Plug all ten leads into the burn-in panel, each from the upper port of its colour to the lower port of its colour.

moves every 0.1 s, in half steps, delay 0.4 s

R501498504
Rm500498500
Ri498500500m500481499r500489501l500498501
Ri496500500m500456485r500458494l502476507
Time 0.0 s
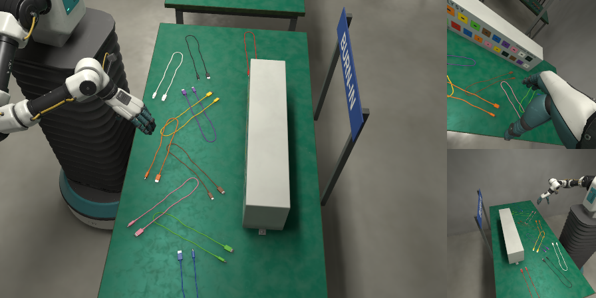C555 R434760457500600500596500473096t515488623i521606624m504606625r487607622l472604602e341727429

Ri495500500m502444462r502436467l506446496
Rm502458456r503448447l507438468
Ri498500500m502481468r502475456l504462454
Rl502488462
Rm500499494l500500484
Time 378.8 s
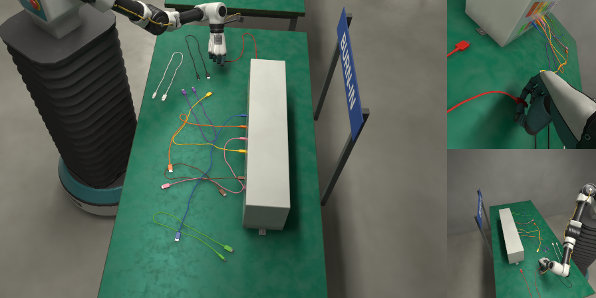C555 R502826596501600500505500400002t517534607i519557607m506545563r490542556l478542551e435756579

R494516500
hold
hold
Rt503518490i504483488
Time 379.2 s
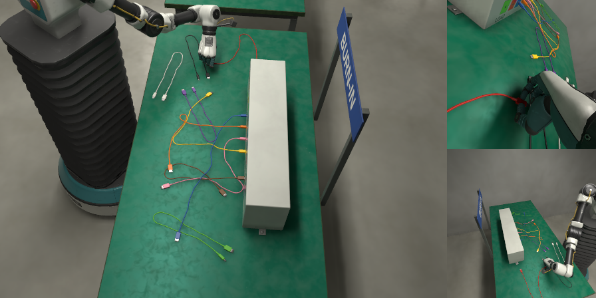C555 R492831597500600500495500400002t516534606i519557608m506545563r490542556l478542551e430759579

Rt501508496i501492495
Rt500499500i500501500
Rt500497500i500503500
Rt500495501i500505500
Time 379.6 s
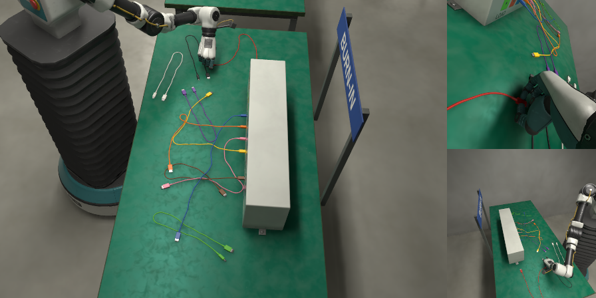C555 R492833597500600500495500400002t516534606i519557608m506545563r490542556l478542551e431758580

Rt500490500i499511500m500499504r500498502l500499501
Rt501493500i499510500m500499507r500498506l501498505
Rt501495500m500499508l500499504
Rt501499500m500500506l501498504
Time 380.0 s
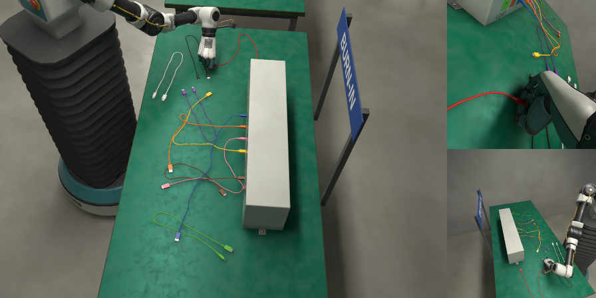C555 R492833597500600500495500400005t516532606i518559607m506545563r490542556l478542551e431758580

R498480500500498498500t500501500i499501501m500500504r500500502l501498503
R498458500500494498500t500501500i499500501m500500503r500500504l501499504
R498456500500482498500t500503499i500497499
R500468500500470498500t500501500i500498500
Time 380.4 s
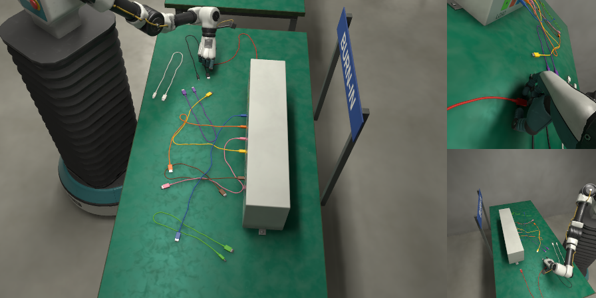C555 R492833597500600500495500400017t517524607i518569607m506543570r490540561l478540555e431758580

R500484498500462496500i500499500r500500501
R500490500502460496500
R500494500502460496500
R502494500502460496500
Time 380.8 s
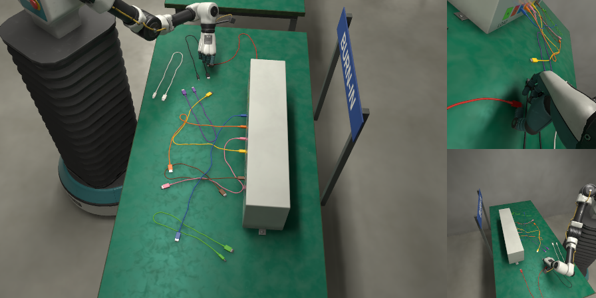C555 R492827597501600500504500400015t517526606i517568607m506543574r490540565l479539559e428761577

R502496500502460496500
R502496500502460496500
R502498500502460496500
R502498498502460496500t500501500i500499500
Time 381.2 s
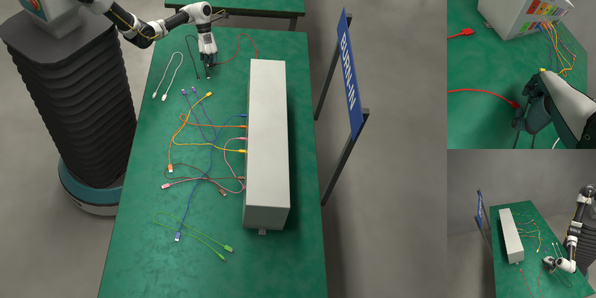C555 R493825597503600502527501404015t517526606i517568608m506543574r490540566l479539560e422767571

R502496498502460496500
R502496498504460498500
R502496500504460498500
R502496500504460498500
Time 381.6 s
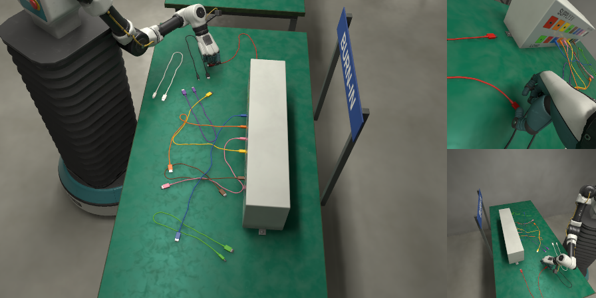C555 R494825598504600504556501417015t517526607i517568608m506543574r490540566l479539560e416771565

R502496500504460498500
R502498500504460498500
R504496500504460498500
R504496500504460498500
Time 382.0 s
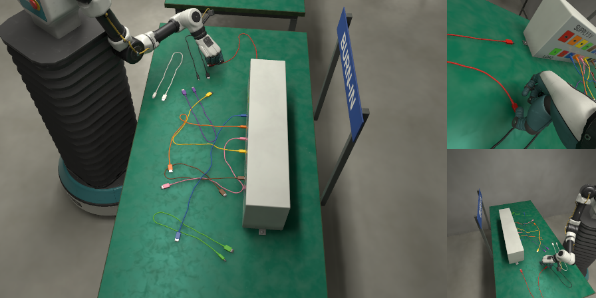C555 R494825597504600507577502437013t517527607i517567608m506543574r490540566l479539560e412774558

R502496500506460500500
R502498498506460500500
R502496500504470498500
hold
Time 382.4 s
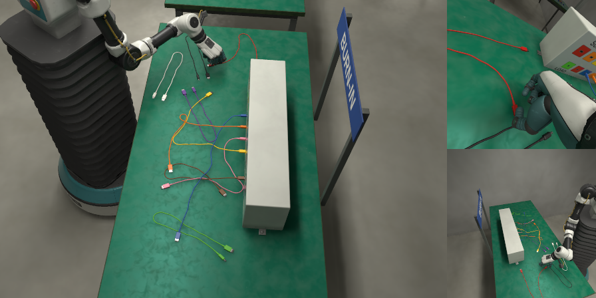C555 R495825598502599511592502461013t517527607i517567608m506543574r490540566l479539560e410775550

hold
R500498502502484500500
R502498500504468500500
R504496498504460500500
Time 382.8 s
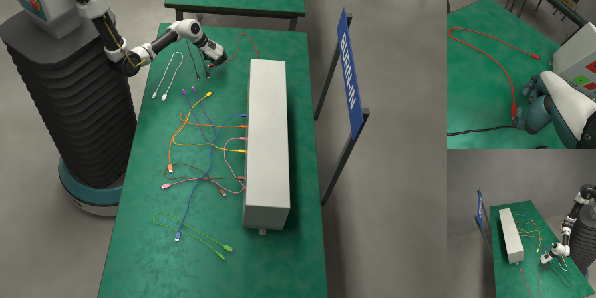C555 R496825597499599514598503483013t517527607i517567608m506543574r490540566l479539560e411775541

R504496500504460500500
R504496500504460500500
R504496502504460500500
R504496502504460500500
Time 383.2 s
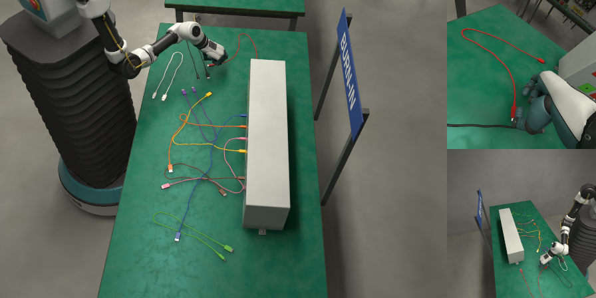C555 R496825598497599515600503498013t517527607i517567608m506543574r490540566l479539560e412775538

R504496502506460500500
R504496500506460500500
R504496500504460502500
R504496500504460502500
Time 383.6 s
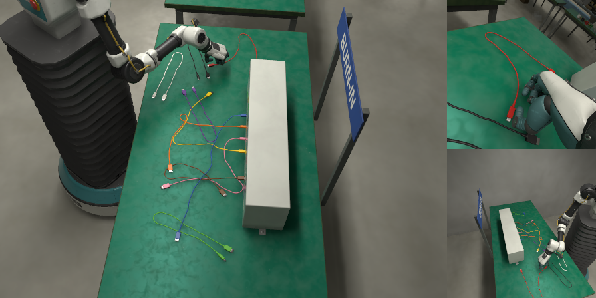C555 R497825598493598516596503527013t517527607i517567608m506543574r490540566l479539560e416773531

R504494502504460500500
R504496502504460500500
R504496502504460502500
R504496502504460502500
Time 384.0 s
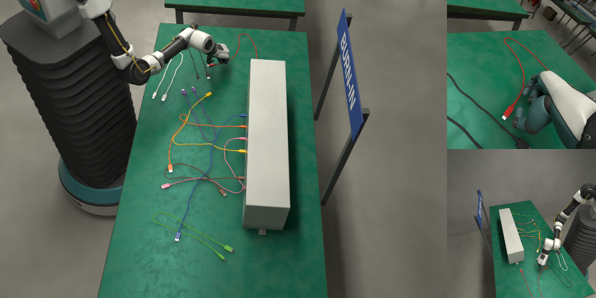C555 R498824598487598516585502553013t517527607i517567608m506543574r490540566l479539560e422770525

R502496502504460502500
R502496502504460502500
R504496502502458502500
R504494502502458502500
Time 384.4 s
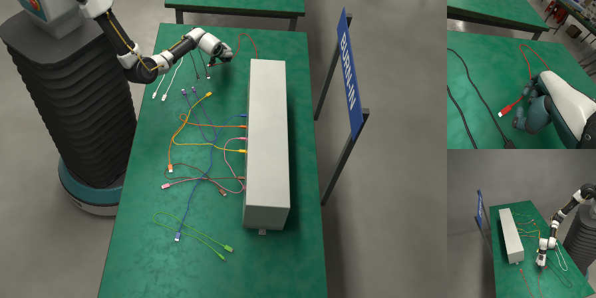C555 R499824598483597514570501572013t517527607i517567608m506543574r490540566l479539560e429766522

R504494502502460504500
R504496502502460504500
R502496504502460504500
R502496504502460504500
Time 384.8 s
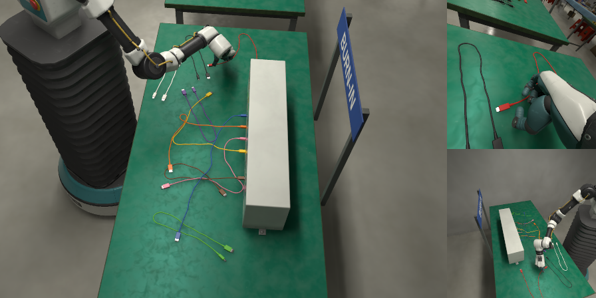C555 R500824598477597510543501590013t517527607i517567608m506543574r490540566l479539560e437763524

R502496502502460502500
R502494502502468502500
R500494502500476502500
hold
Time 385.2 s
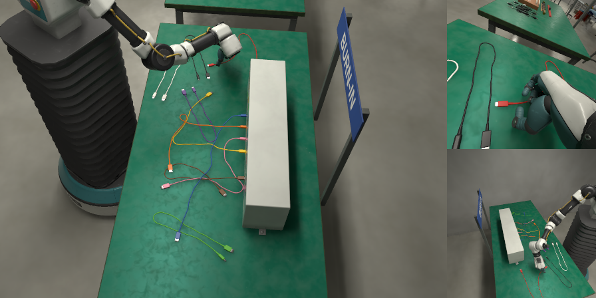C555 R500824598473596504516500599013t517527607i517567608m506543574r490540566l479539560e444759532

R496496500500494500500
hold
R498496500
hold
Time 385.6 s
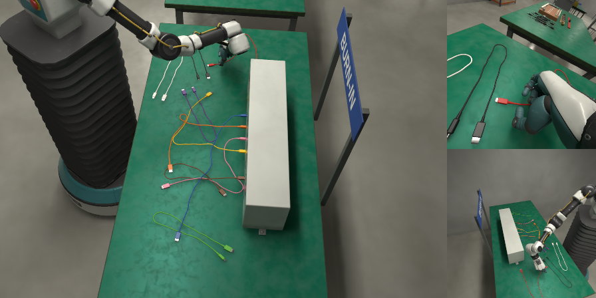C555 R501824598470596499496500600013t517527607i517567608m506543574r490540566l479539560e450755542

hold
R478512499498504500500
R460526497498508500500
R456534497
